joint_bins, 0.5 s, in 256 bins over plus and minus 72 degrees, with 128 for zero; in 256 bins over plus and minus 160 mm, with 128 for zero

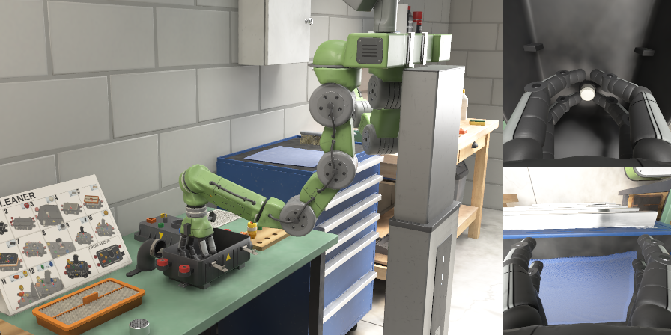R joints 47 16 82 19 110 160 -27, 422 -560 1060, 0 0 -100, 0 100 0, 126, tips 18 -74 147, 18 74 147, -18 74 147, -18 -74 147. L joints 20 -6 29 89 122 145 103, 437 324 825, 0 0 -100, -100 -1 0, 4, tips 18 11 144, 18 -9 144, -18 -14 146, -18 16 146. Torso joints 721. Base. Camera -571 1535 1480, 55 -81 -23, -83 -56 1

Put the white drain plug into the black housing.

128 128 128 128 128 128 128 255 128 128 128 128 128 128 128 128 128 128 128 128 128 128 129 128 127 129 127 64 128 139 130 128 117 130 128 116 130 128 140 130 128 128 128 128
